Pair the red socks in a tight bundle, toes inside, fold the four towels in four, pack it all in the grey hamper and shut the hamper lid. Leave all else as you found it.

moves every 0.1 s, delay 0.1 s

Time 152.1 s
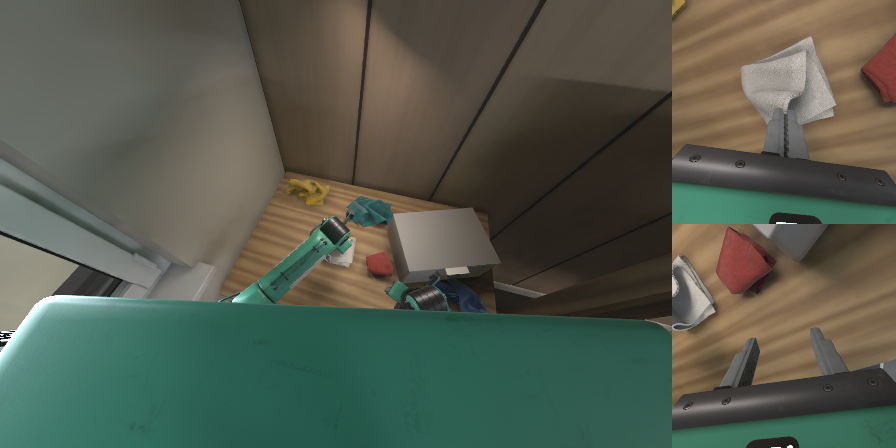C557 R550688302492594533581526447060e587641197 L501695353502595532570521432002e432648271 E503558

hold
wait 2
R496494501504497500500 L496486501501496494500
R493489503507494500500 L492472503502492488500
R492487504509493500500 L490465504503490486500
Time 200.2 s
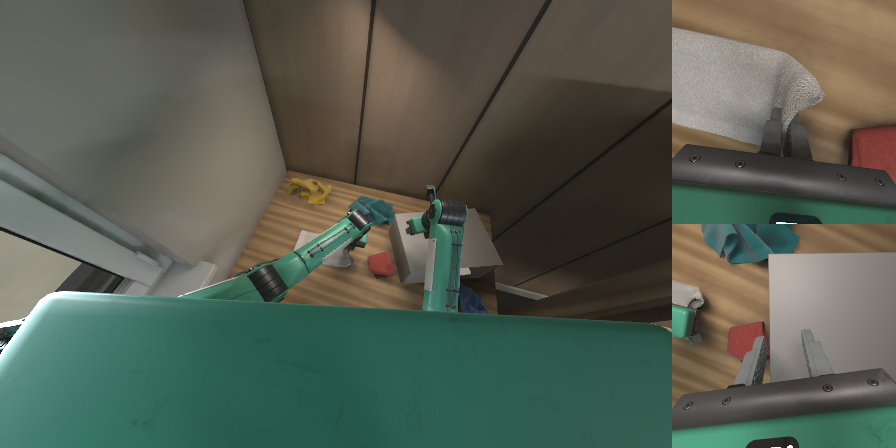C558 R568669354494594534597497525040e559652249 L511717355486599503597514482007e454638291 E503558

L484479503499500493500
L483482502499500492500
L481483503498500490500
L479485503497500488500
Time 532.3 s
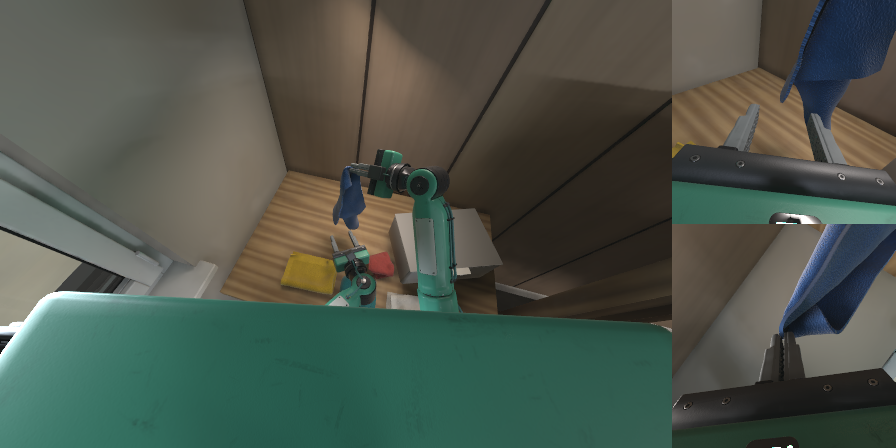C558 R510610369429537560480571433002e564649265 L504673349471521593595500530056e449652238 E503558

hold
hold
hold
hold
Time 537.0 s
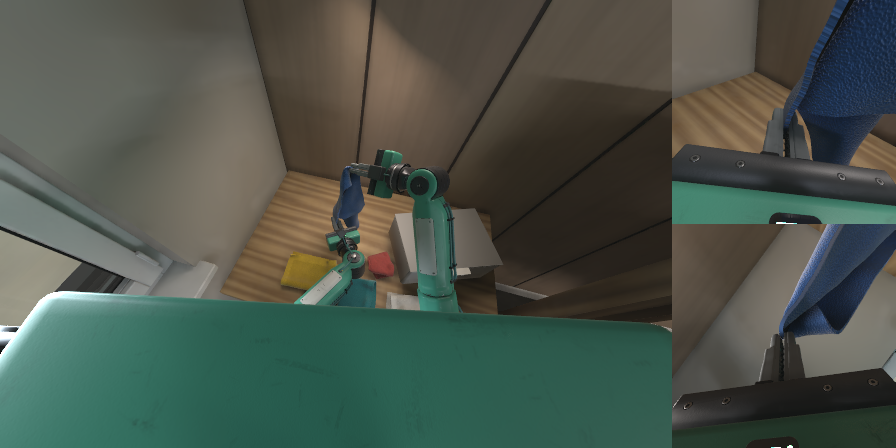C558 R510610369429537560480571433002e564649265 L498677369471521593595499530003e449652252 E503558

hold
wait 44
R501497498499500499500 L495495500493503500500
R502496498499501499500 L491491501486506500500
R504496498499501498500 L488487502482508499500
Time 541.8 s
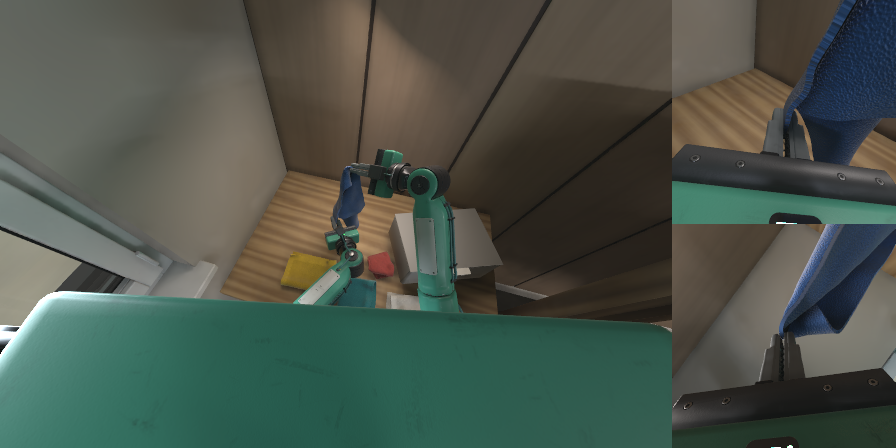C558 R511610369430538560480571432002e564648265 L496676369473527592596501528003e449652251 E503558

R504498498 L487486502482509499500e488501500
R505498498499500499500 L486485503483509499500
R506499498499501499500 L485484504483509499500
R507500497499501499500 L484483504483508498500
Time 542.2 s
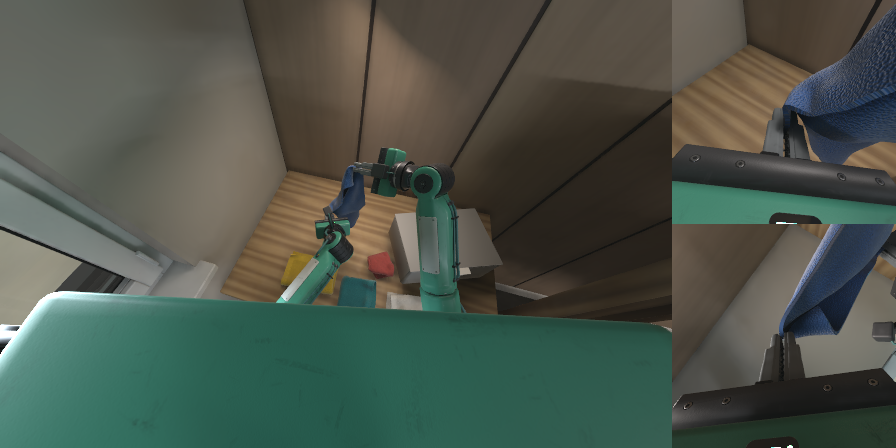C558 R513609369431540560481570431002e565648267 L491671371484550585599505515003e444652250 E503558

R508501496499501499500 L484481503484509497500
R510501496498500498500 L481479503485509496500
R511503496 L479477504485508495500
R511505496499501498500 L479476505484508494500
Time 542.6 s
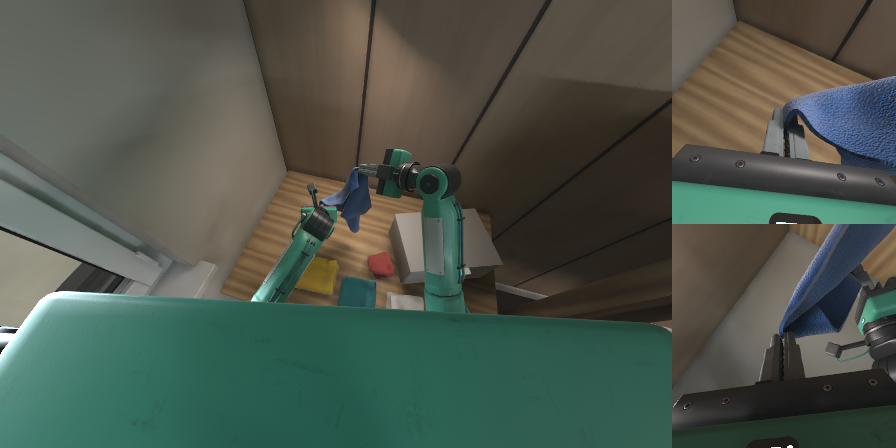C558 R517610368432543560482569430002e567648266 L484663373497568573600502502003e438652256 E503558

R511506496499501499500 L481475505485509494500
R510506497499501499500 L482473504489508494500
R509509497499501499500 L483473503494507494500
R508511496499501499500 L484473503496506494500
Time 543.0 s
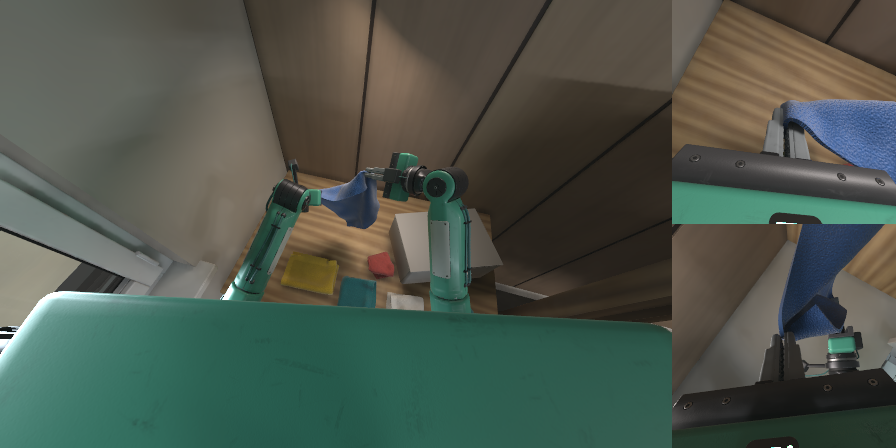C558 R521613367434544561482569430002e570649264 L476653375511580559599493491003e432649267 E503558

R507512496499500499500 L485472503497506494500
R506513497499500498500 L486471503497506494500
R505514497499501498500 L488471503497506493500
R503514497498501499500 L490471503499506493500
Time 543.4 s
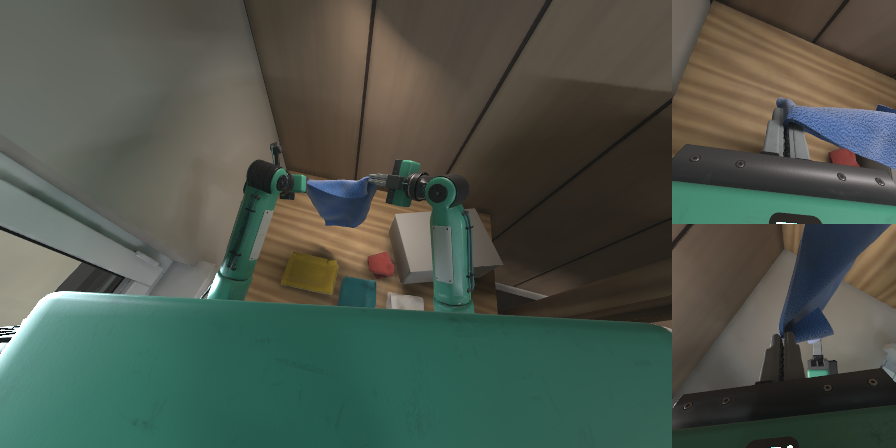C558 R524618366435546561482568429002e572649260 L470642377523581554597483483003e427647274 E503558

R501514498 L491470502502507493500
R498514498499501499500 L493469501504507492500
R497514498499501498500 L494468501506507491500
R496514499 L495468501507508491500
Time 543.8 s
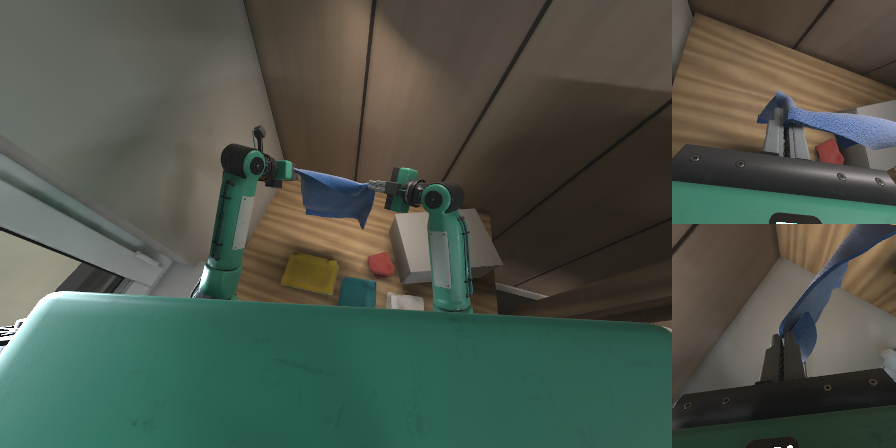C558 R524625366437548561482567428002e572650256 L466630378537576553593474473003e423645279 E503558

R495512499499500498500 L496469501507508491500
R495510499499501498500 L498471500508508492500
R495508500498501499500 L499472500511509492500
R494507500498501499500 L499473500513510492500
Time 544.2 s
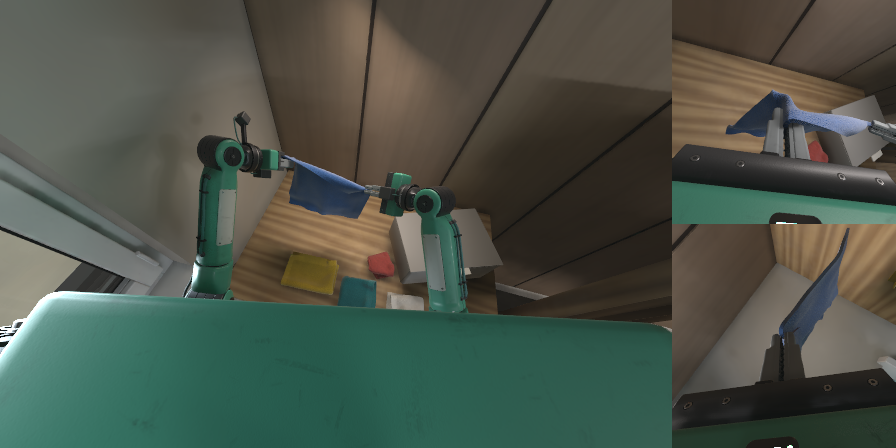C558 R522630366438550561483566427002e571651254 L465617379552565556585467459003e421643281 E503558

R493506500499501498500 L499475500514510491500
R491505500499501498500 L500476500515510491500
R491504501498501498500 L499478499514510492500
R495502500 L499486499509506495500
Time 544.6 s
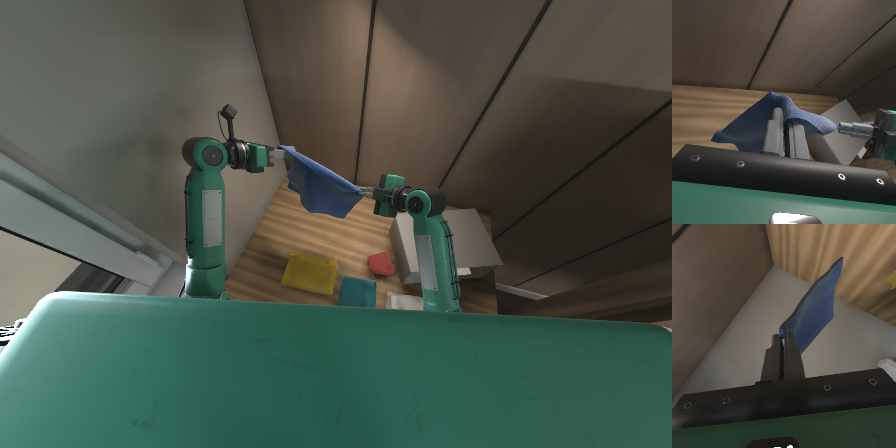C558 R518632367440552560483565426002e568651255 L465608379567546558574467441003e419644279 E503558

L499494499504502498500
hold
hold
hold
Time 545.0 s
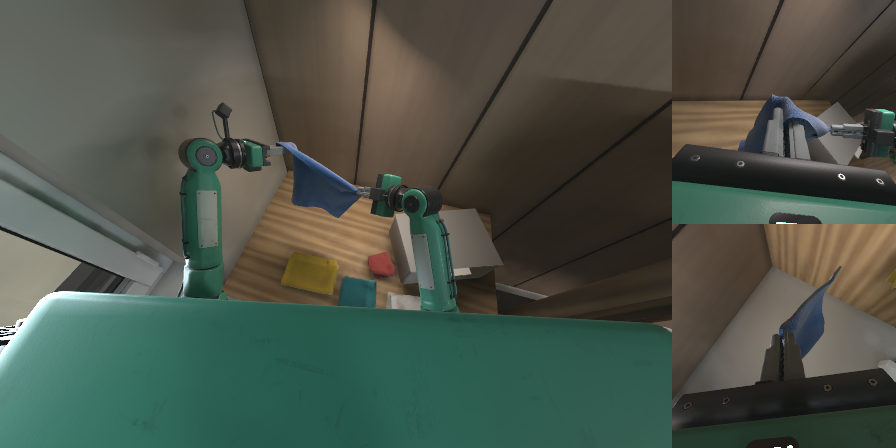C558 R517632367440553560483565426003e567651255 L465605379570541558571469436003e418644278 E503558

R502500499
hold
hold
hold
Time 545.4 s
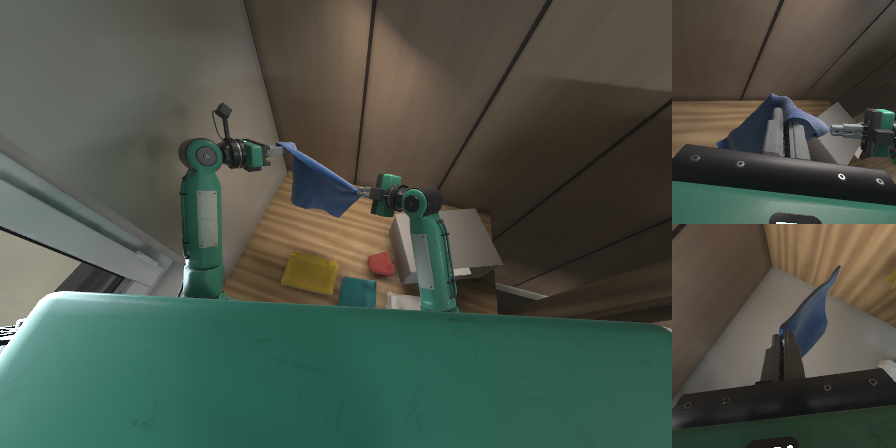C558 R517632367440553560483565426003e567651255 L465605379570541558571469436003e418644278 E503558

hold
hold
hold
hold
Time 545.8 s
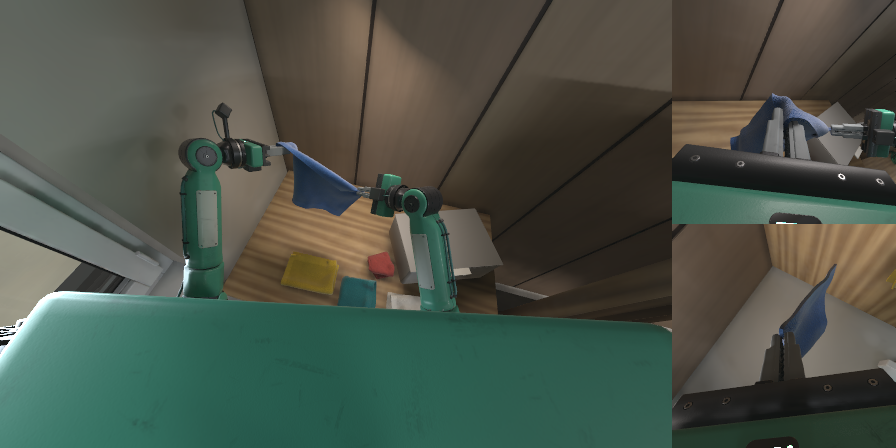C558 R517632367440553560483565426003e567651255 L465605379570541558571469436003e418644278 E503558

hold
hold
hold
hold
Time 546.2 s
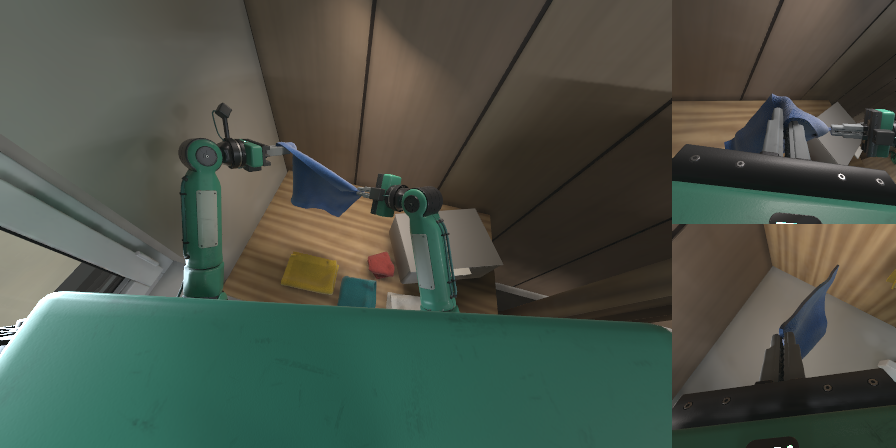C558 R517632367440553560483565426003e567651255 L465605379570541558571469436003e418644278 E503558

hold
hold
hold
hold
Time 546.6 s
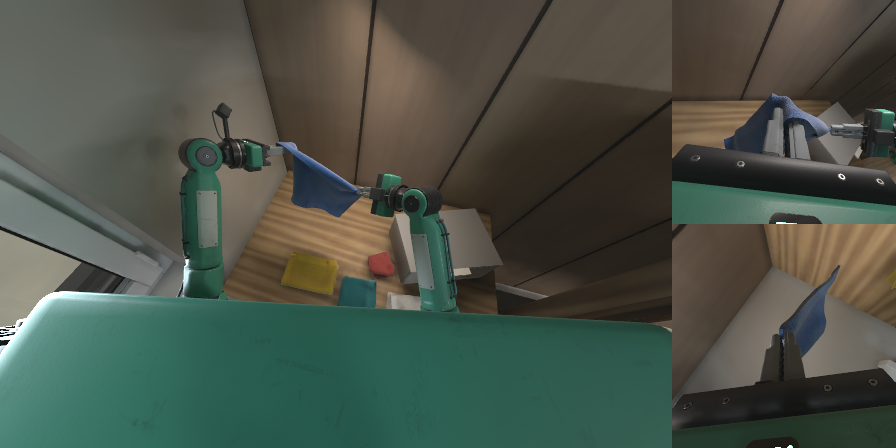C558 R517632367440553560483565426003e567651255 L465605379570541558571469436003e418644278 E503558

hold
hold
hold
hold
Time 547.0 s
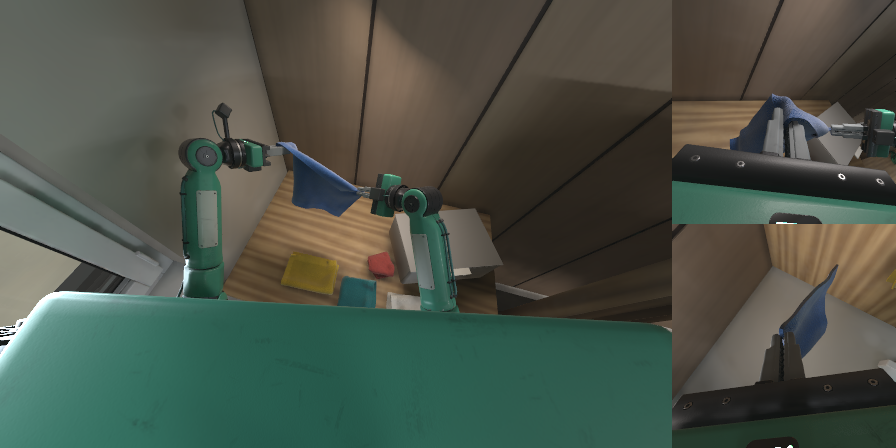C558 R517632367440553560483565426003e567651255 L465605379570541558571469436003e418644278 E503558

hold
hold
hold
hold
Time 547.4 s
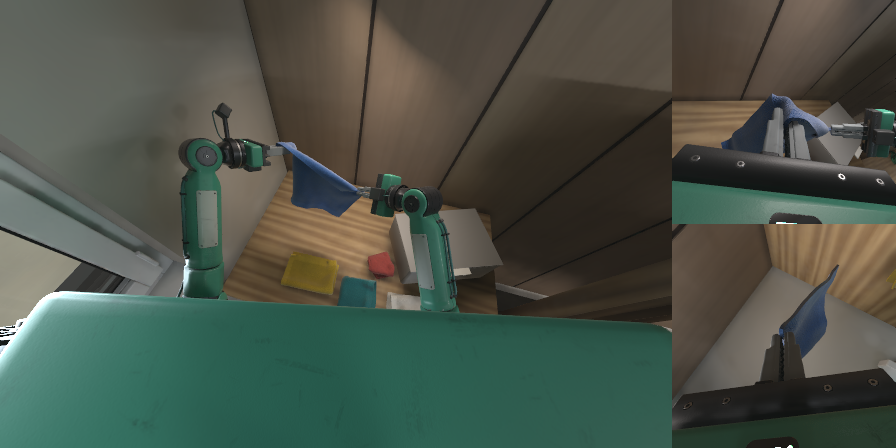C558 R517632367440553560483565426003e567651255 L465605379570541558571469436003e418644278 E503558

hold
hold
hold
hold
